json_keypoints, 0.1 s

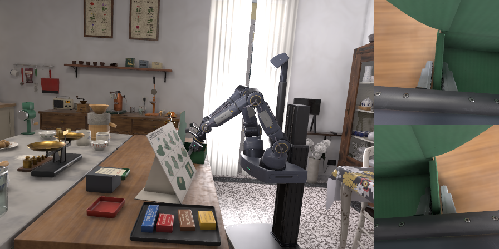R 546 -85 30, 47 -15 -87, -29 -96 0, 15. L 608 128 31, 48 -15 -87, -29 -96 0, 15. Base. Camera 866 1660 463, -16 -98 -15, -99 15 6
{"right": {"points": [489.2, -67.0, 134.5, 551.1, -68.0, 30.3, 540.9, -101.0, 30.3]}, "left": {"points": [550.8, 145.3, 135.2, 603.1, 111.0, 31.3, 613.3, 144.1, 31.3]}, "base": [0.0, 0.0, 0.000]}

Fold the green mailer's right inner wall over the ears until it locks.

{"right": {"points": [489.2, -67.3, 134.3, 553.3, -60.6, 30.1, 538.6, -108.6, 30.0]}, "left": {"points": [550.5, 144.9, 134.0, 601.0, 103.4, 30.3, 615.7, 151.4, 30.4]}, "base": [-0.1, 0.1, 0.000]}
